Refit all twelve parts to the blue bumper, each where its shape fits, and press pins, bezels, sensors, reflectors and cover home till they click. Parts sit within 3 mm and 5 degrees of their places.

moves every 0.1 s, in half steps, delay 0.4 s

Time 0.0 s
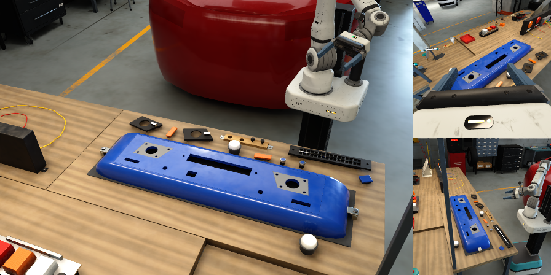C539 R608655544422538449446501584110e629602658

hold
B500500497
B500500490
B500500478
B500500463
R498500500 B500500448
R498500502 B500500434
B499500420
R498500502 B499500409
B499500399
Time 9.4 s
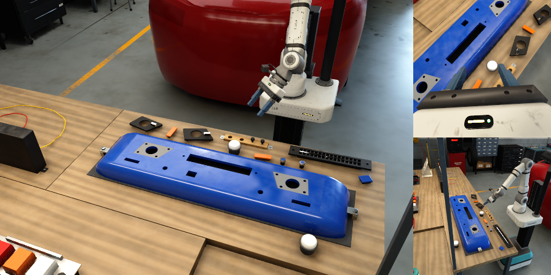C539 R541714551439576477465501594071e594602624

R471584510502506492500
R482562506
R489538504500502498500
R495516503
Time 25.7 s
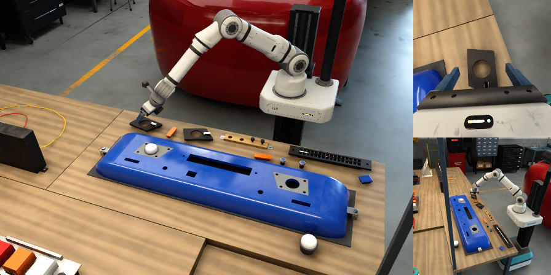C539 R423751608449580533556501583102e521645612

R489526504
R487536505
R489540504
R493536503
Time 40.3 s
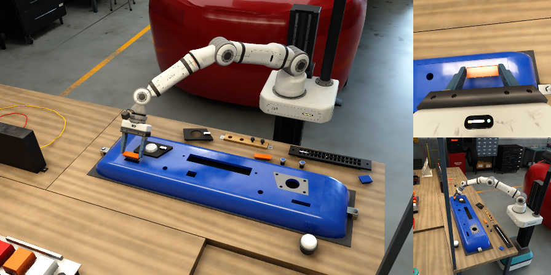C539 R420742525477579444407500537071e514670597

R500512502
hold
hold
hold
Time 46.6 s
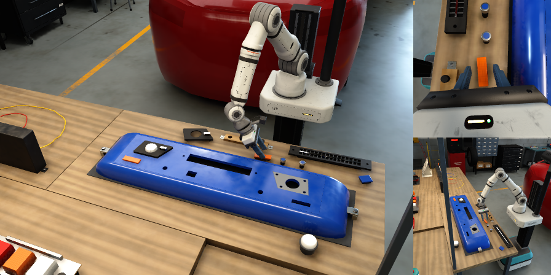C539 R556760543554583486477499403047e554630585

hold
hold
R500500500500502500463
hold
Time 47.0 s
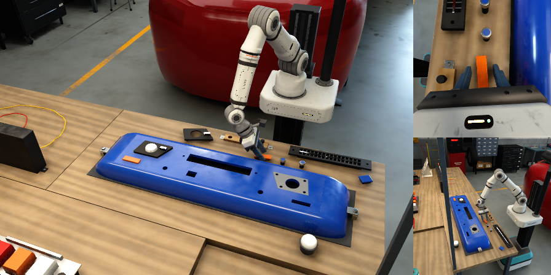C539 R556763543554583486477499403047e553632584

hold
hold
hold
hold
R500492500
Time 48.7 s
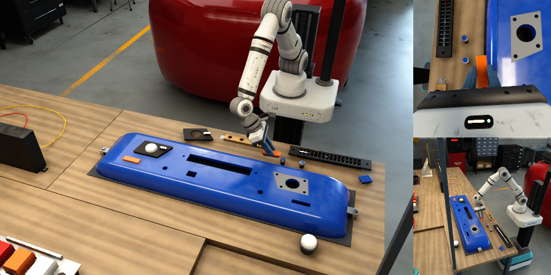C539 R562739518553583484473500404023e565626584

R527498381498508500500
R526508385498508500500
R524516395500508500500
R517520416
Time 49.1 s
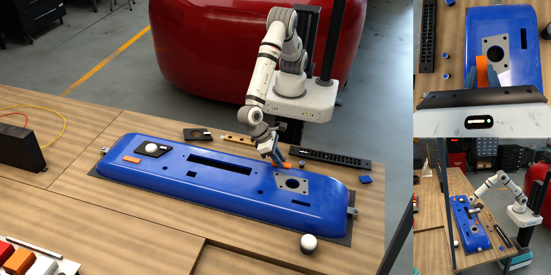C539 R567735495553583483469499405023e569633574

R511520443498506500500
R505514470
R503506488
hold
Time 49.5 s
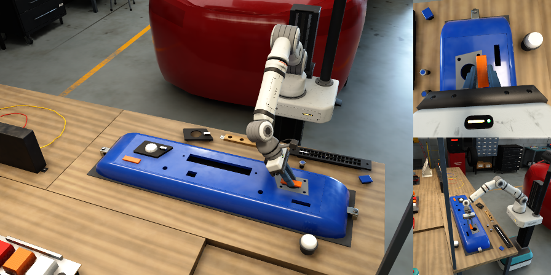C539 R572738472552583480465500406023e571645562

hold
hold
hold
hold
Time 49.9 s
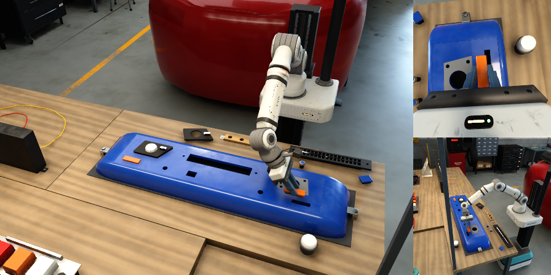C539 R573739470552583479463499407023e571648560

R509502490
R517504479
R525510473
R522512474502500500500
R517512481
R509512488
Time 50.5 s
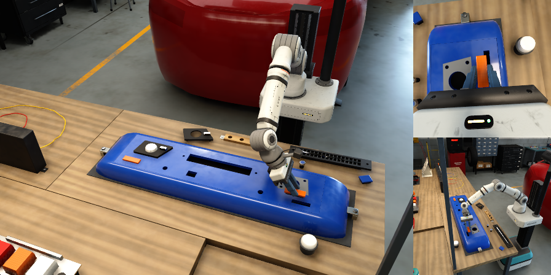C539 R574740468552583479463499407023e572649559

R503514497
R500516500
R502518500
R500518500
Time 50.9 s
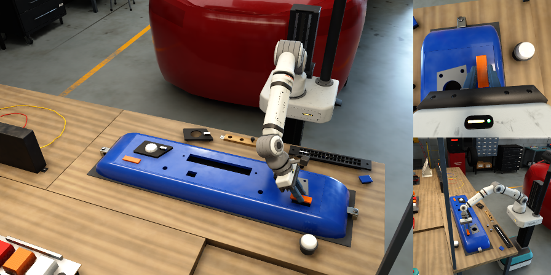C539 R578742464552583480463500407023e573654556

R500510500
hold
hold
R500514500
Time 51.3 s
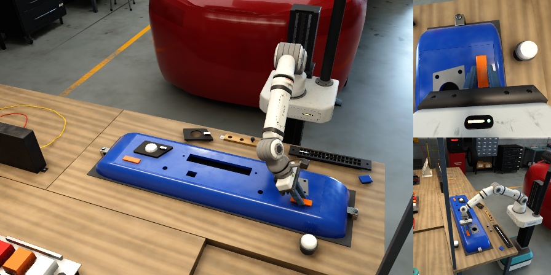C539 R578746464552583480463500407023e573655555

R500526500
R500536502
R500544502
R500544502
R500542502
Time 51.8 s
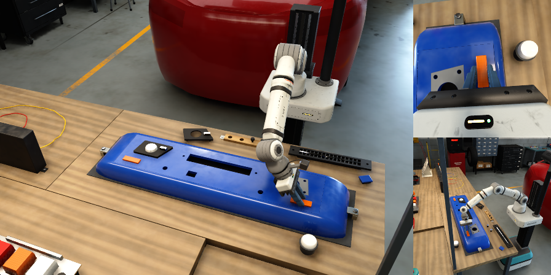C539 R578746464552583478463499407023e573656554

R500524502
R499506494500500500500
hold
hold
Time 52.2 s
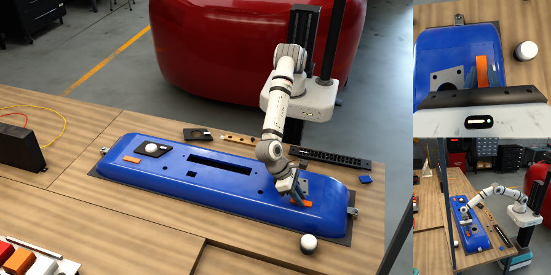C539 R578746464553582478464498407023e572656554

hold
hold
R499500494
R499498494
R499496494
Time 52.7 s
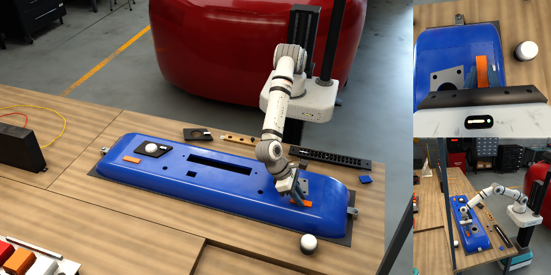C539 R578746464553582478464499407023e572656555

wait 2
R499500494500500500540
R499502494500500500540
R499504496500500500540
R500502500500500500538
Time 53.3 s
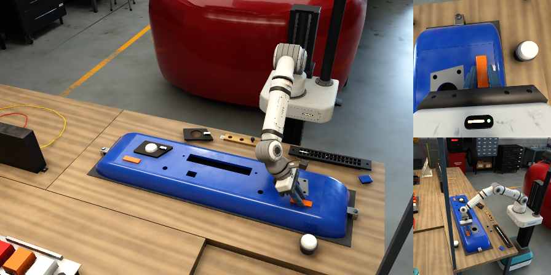C539 R578746464553582478464499407023e573656555

R501494504
R502482500500504500500
R500472482498522498500
R499470461497540497500
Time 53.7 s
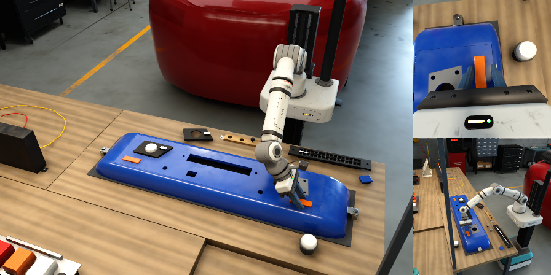C539 R578746462553582478464499407051e572656554

R498478438497556495500
R498484420497562495500
R498494409495566495500
R499502407495566495500
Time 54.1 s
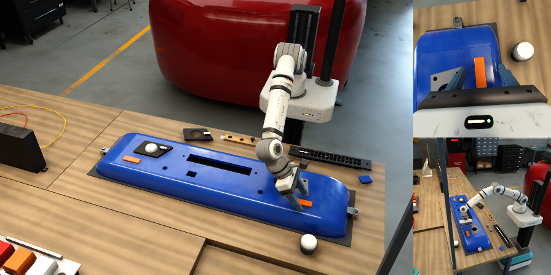C539 R578743460552581473455499411071e573653556

R497514415495562497500
R496524427495554497500
R496528448496538499500
R497524469496524499500
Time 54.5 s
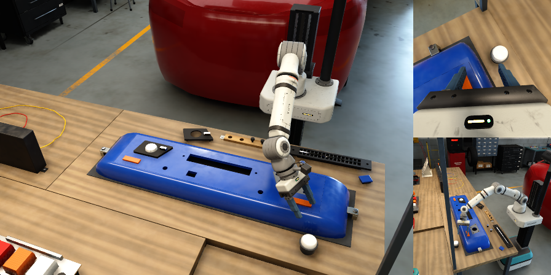C539 R577740445538579451422499437071e578655554

R499514487
R501504496
hold
hold
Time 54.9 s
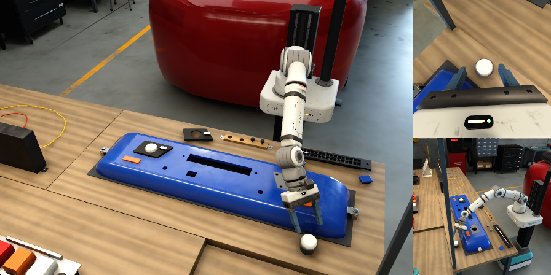C539 R576745431521576439406500467071e581662550

hold
R501504496
R504510493
R506522491
R506528491
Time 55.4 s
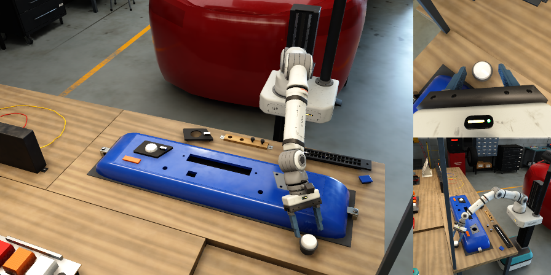C539 R577746430521576438405500468071e582662549

R501530494
R500528498500502500500
R500524500
R500516500
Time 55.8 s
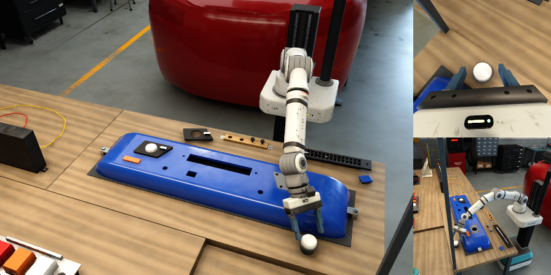C539 R577749429521576438405500468071e582666548

R500510500
hold
hold
R500498500
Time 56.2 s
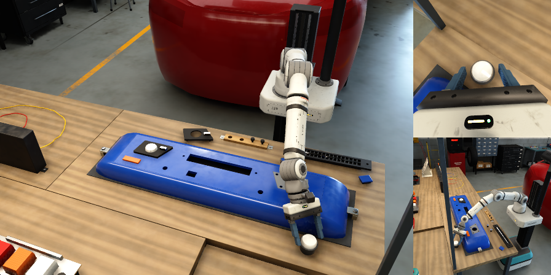C539 R578754428520576438405500469071e582669547

hold
R500498500500500500495
hold
R500500500500500500495
R500500500500500502495
hold
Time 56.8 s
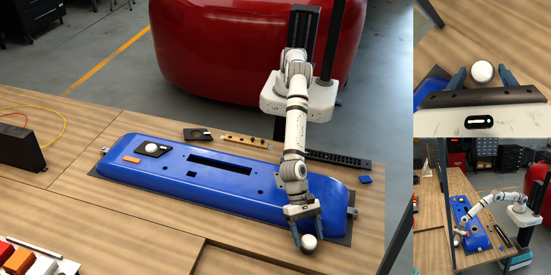C539 R578755428520576438405500469071e582669547

R500498502500500500495
R500498502500500500495
hold
R500500500500500500495
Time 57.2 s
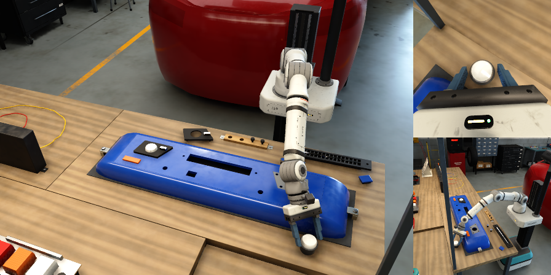C539 R578755428520576438405499469064e582669546

R500500500500500500495
hold
R500500500500500500495
R500498500500500500495
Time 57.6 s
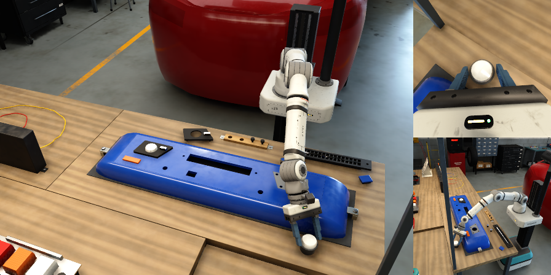C539 R578755428520576438405499469056e582669547

R500500500500500500495
hold
hold
R500492500500500500495
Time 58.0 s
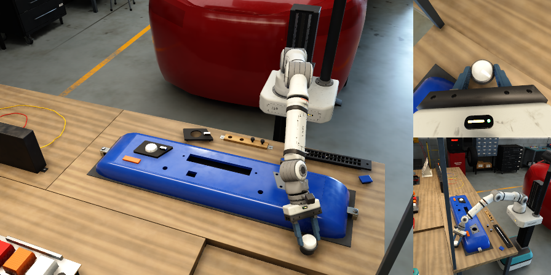C539 R578755428520576438405499469050e582669547

R500482502
R501458506500500500504
R501434515
R501414531
R500410553
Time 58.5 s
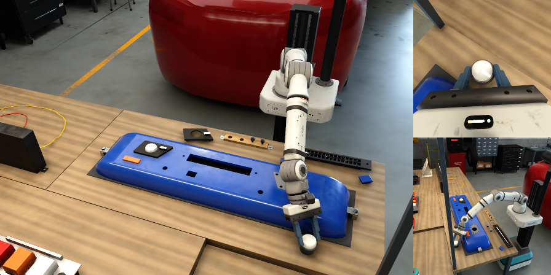C539 R577754428520576438405499469049e582668547

R499420576
R499438594502502500500
R499458604
R499472611502502500500
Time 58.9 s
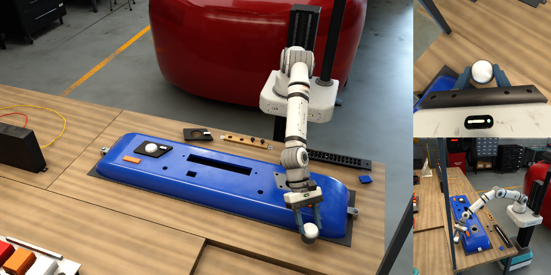C539 R578739434520576438405499469049e583654553

R498486615500502500500
R498496616
R498504616502502500500
R498508615502504500500
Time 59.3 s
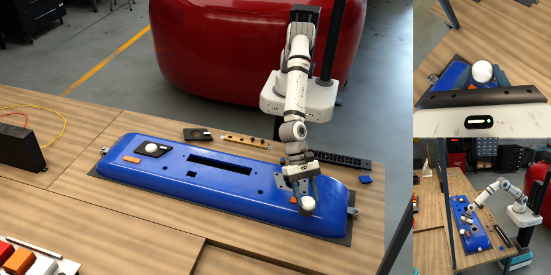C539 R577729454519576438405499470049e584635567

R498512608
R497516602
R500516582502502498500
R499512557
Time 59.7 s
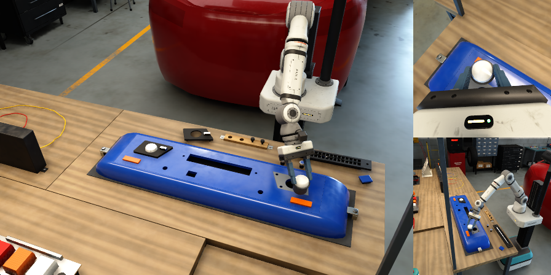C539 R577729476517576438404499472049e584622580

R501506531500502500500
hold
hold
R500500500
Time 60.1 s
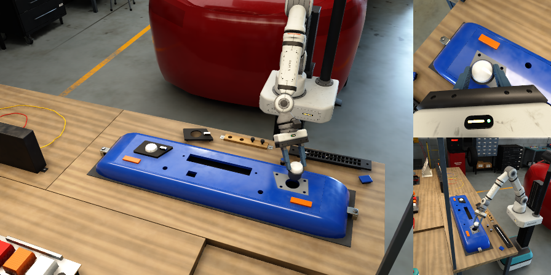C539 R577732493517577438404499474049e584617588

hold
hold
R495500485
R492504472502500500500
R490508463
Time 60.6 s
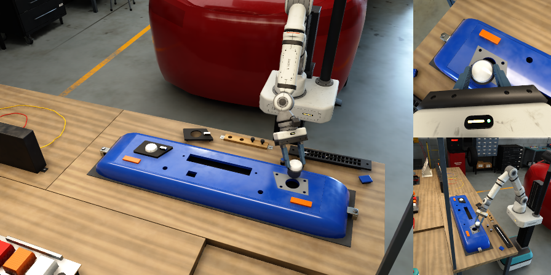C539 R577732494516576437403499474049e584617589

R492510463
R494508474500500502500
R495510485
R497512495
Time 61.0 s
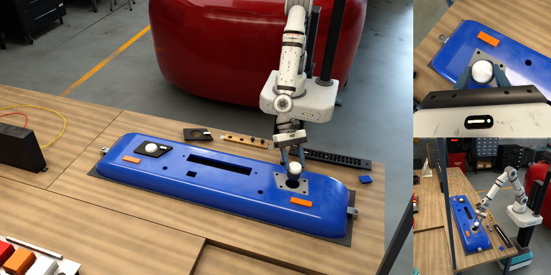C539 R576734490516577438403499474049e584619585

R498516500
R500522500
R500526500
R500526500
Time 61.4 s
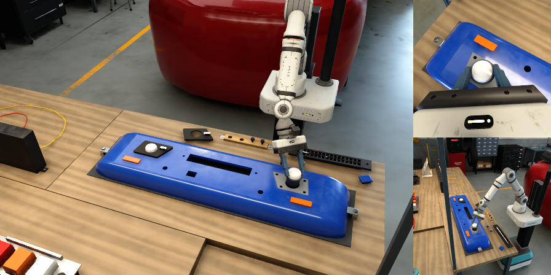C539 R575736486515577438404498474049e583621582

R500526502
R500526502
R500524502
R500516500
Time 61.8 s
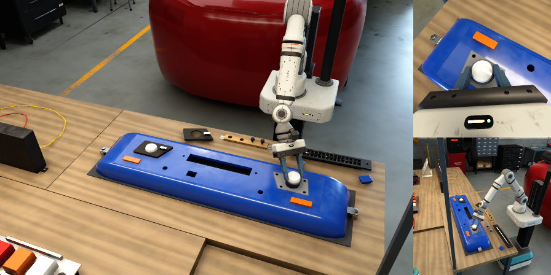C539 R575741486515577438403498474049e582624579

R500506500
hold
hold
R500502500500500500529
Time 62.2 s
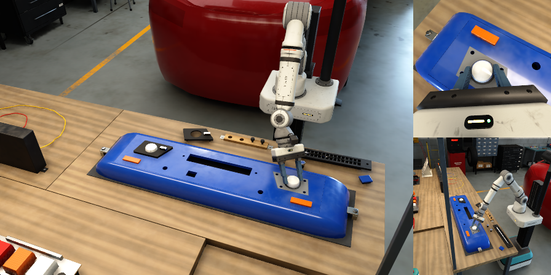C539 R574745486516577438403499474049e581626576

R500500500
hold
R500496500
R502486500
R502474500
R505466505502496500500
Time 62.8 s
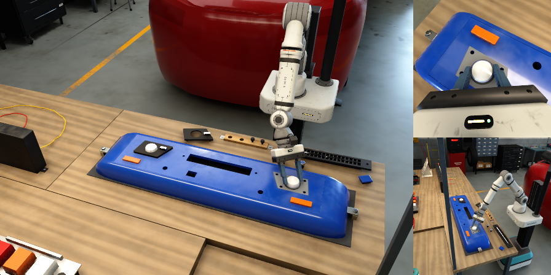C539 R574745486516577438403499474061e581626576

R511466513504490501500
R531472534504478501500
R551484555504470501500
R566492570506464501500
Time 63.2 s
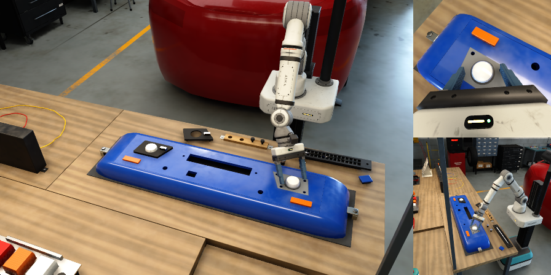C539 R575742486516577438404499474078e582624579

R571496576505462503500
R572500578505462503500
R574504579505462503500
R572506580505462503500
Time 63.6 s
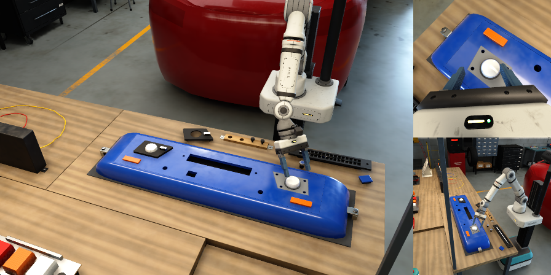C539 R584737495526579445410499456078e584619585

R572508578506462501500
R568510577505462503500
R568514577505460503500
R565518574503460503500
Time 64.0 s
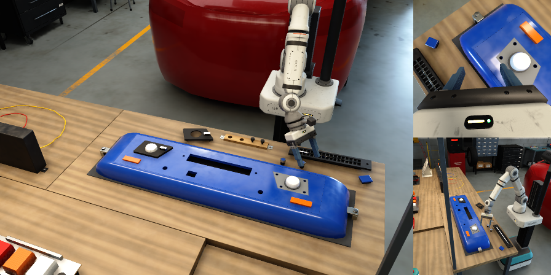C539 R596738509535582454423498437078e589615590

R564520572503462503500
R555522564503466503500
R547524554503470503500
R534522541502478502500
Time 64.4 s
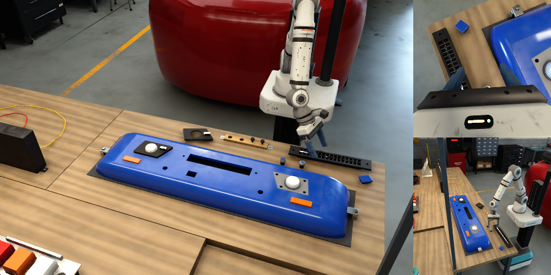C539 R610740524544584467442499418078e593613594

R521516525500486500500
R509508512500492500500
hold
hold
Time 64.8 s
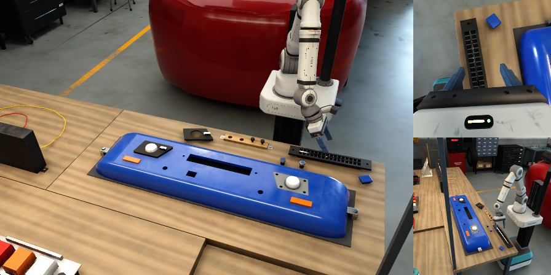C539 R621745536548585479462499408078e597613593

hold
R502504498
R505512497
R509526496500502500500
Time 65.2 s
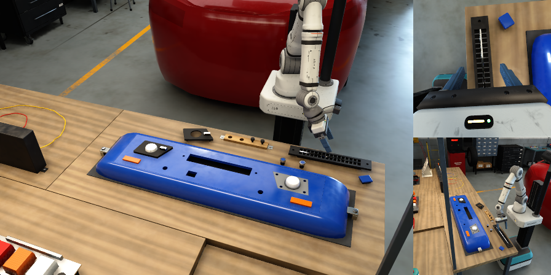C539 R623746539549586482467499406078e597613592

R512538494
R511548496
R507548495
R502544498
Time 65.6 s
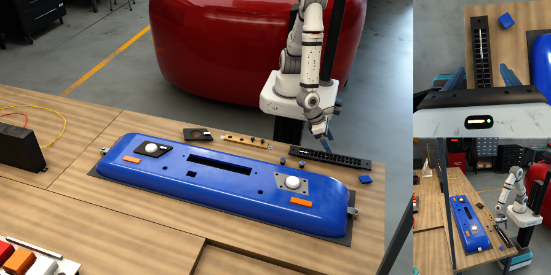C539 R624749538549585482466499406078e597615589

R500536500
R500526500
R500518500
hold
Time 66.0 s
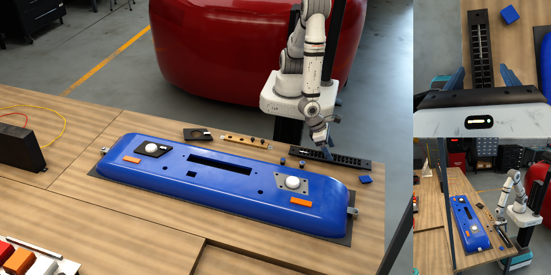C539 R626758537549585481466499406078e598621580

hold
R500500500
hold
R500500500
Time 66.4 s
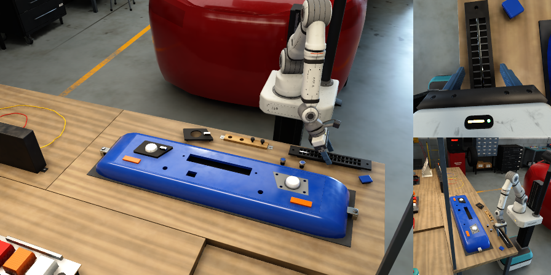C539 R626762537549585481466499406078e598624577

R500498500500500500464
hold
hold
hold
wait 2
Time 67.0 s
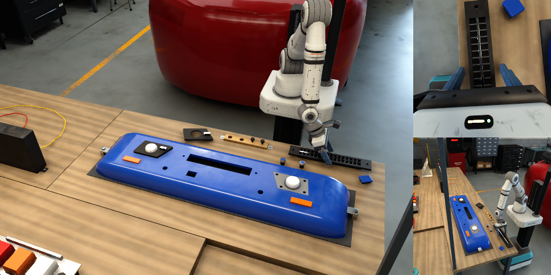C539 R626762537548585481466499406072e598624577

R500494500500502500500
R498482500500504502500
R490460498497514505500
R479434495494526509500
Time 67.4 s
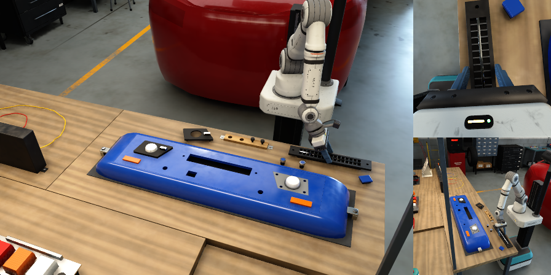C539 R626762537548585481466499406055e598624577

R459418491493544511500
R438416486493558511500
R422428484495568511500
R413440484496570509500
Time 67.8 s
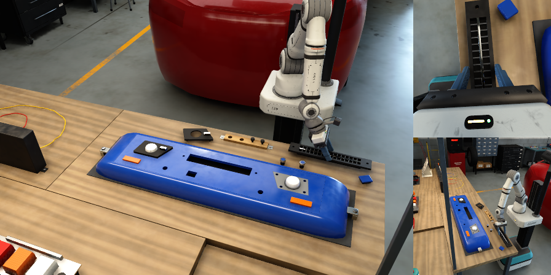C539 R623753536542587473454495411055e599618585

R409450485499572506500
R405458484499572504500
R405464486499572504500
R405470486498570502500
